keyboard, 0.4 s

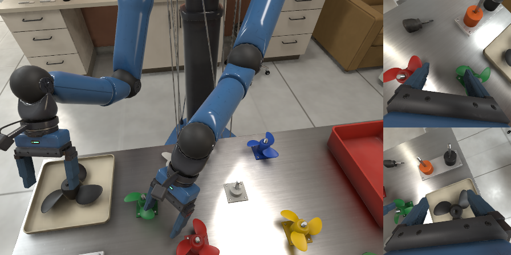R -330 488 264, -2 86 -52, -100 0 5, 94. L -78 569 209, -37 84 -40, -73 0 68, 84. Camera 631, -1 75 66, 100 1 0

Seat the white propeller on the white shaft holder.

L> d12 r15 w23
